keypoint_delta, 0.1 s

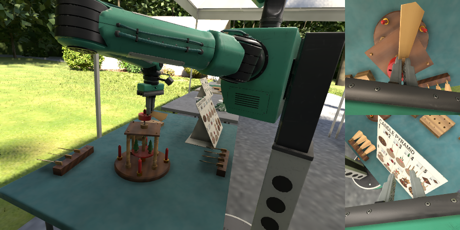R 388 89 1320, -51 78 -35, -57 -1 82, 28. L -80 231 766, 0 100 0, -69 0 -73, 5. Base. Camera 515, 2 30 95, 100 -8 0

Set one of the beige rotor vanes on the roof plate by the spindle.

R500500500 L500501500504500504497500497 B500500500
